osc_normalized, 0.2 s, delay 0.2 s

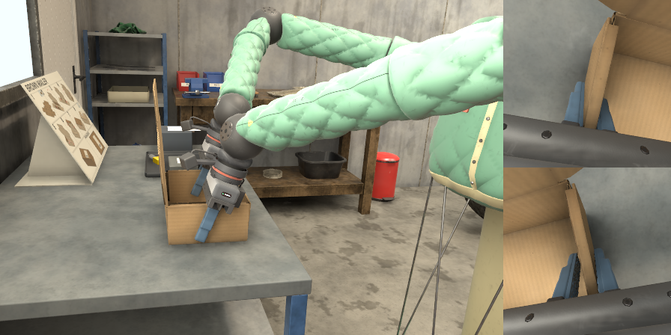R 826 -147 895, 41 -4 -91, -13 -99 -2, 21. L 860 76 881, 37 -4 -93, -12 -99 0, 9. Base. Camera 1026 852 1248, -31 -91 -28, -95 31 4

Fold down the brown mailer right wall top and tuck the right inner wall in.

[-0.001, -0.001, 0.001, 0.000, 0.000, 0.000, 1.00, 0.000, 0.000, 0.000, 0.000, 0.000, 0.000, 0.95, 0.000, 0.000, 0.000]
